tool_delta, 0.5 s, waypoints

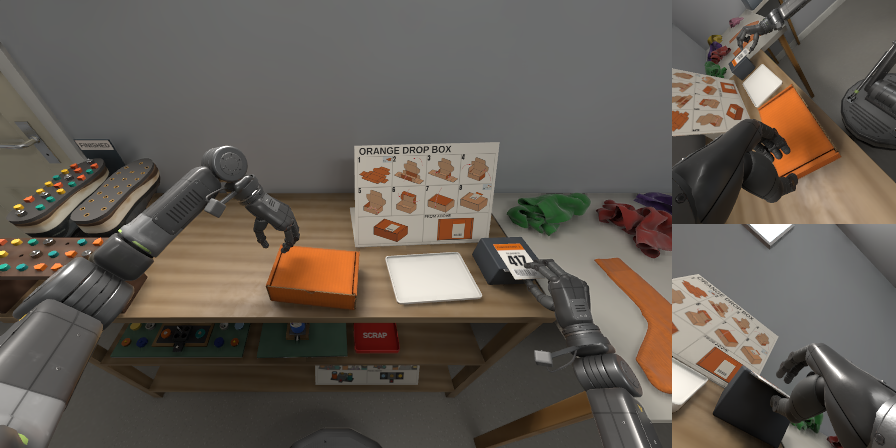R 477 526 374, -3 44 90, -2 -90 44, 26, tips 15 27 125, 24 67 125, 6 67 125, -10 40 66, -21 39 60. L -149 474 423, -16 99 -2, -98 -16 7, 30, tips 15 -24 124, 21 -69 125, 4 -69 125, -12 -70 122, -27 -72 109. Base. Head 0 42. Camera 1408, 0 69 73, 100 0 0

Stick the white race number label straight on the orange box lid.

R500500500500500501487t500508500i500493500m500494500r500500500l500500501 L500500500500500500501t500500500i500500500m500500500r500501500l500500500 B500500500 E501500
